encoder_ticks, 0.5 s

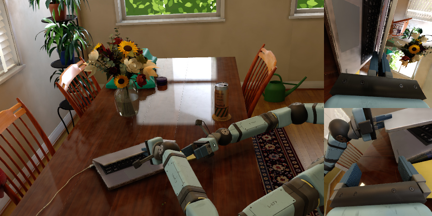R joints 78 -16 -88 62 -38 8 -40, 554 412 826, 8 99 -7, 90 -10 -43, 94. L joints 40 81 -35 106 57 -36 118, 645 564 865, 91 -5 -41, 41 -7 91, 6. Torso joints 17. Camera -342 1194 1606, 73 -53 -43, -61 -79 -6
2931,1861,1048,2750,1617,2143,1595,94,2505,2974,1654,3258,2699,1634,3394,6,17

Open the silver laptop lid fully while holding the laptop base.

2918,1833,1065,2707,1613,2162,1581,94,2503,2976,1654,3257,2702,1637,3395,46,17
